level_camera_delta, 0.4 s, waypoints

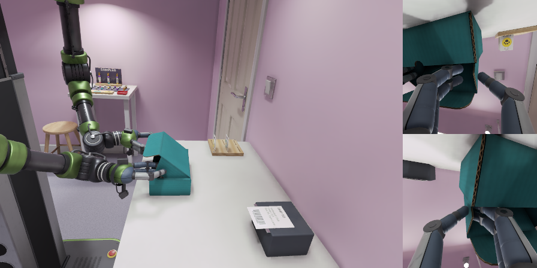R -101 393 601, 94 7 33, -34 22 91, 0, tips 0 -9 144, 12 8 147, -12 5 144. L -151 391 789, 99 9 -14, 15 -22 96, 26, tips 0 23 145, 12 -21 146, -12 -20 146. Base. Camera 1304, 3 39 92, 100 -7 0

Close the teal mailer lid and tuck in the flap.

R500501500500500500501t500507498i500488494m500496498 L482457540491509529505t500503500i500497500m500496500 B500500500
